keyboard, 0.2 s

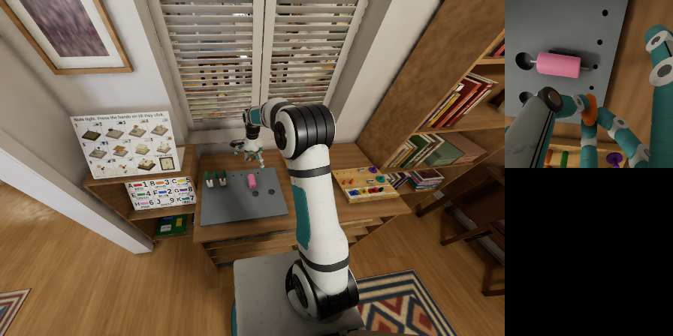R 8 641 637, 0 100 1, 60 -1 80, 11, tips 0 -13 145, 89 -29 146, 8 11 146, -7 11 146, -90 -30 144. Base. Head -8 48. Camera 809, 1 75 66, 100 -2 0

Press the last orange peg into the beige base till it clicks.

> d47 r9 w2 z17
